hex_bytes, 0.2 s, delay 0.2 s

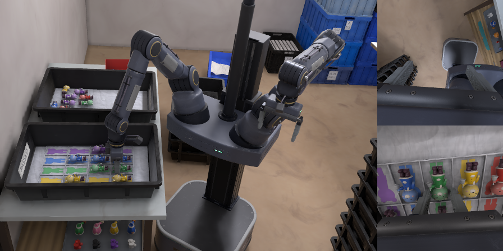R -185 1155 1263, 0 100 0, 12 0 -99, 40. L 378 809 1118, 0 100 0, -87 0 50, 110. Base. Camera 1184, 6 59 81, 100 -9 0

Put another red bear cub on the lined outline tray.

80272A5F37ED8078C1A2F800800800800800800000800800800
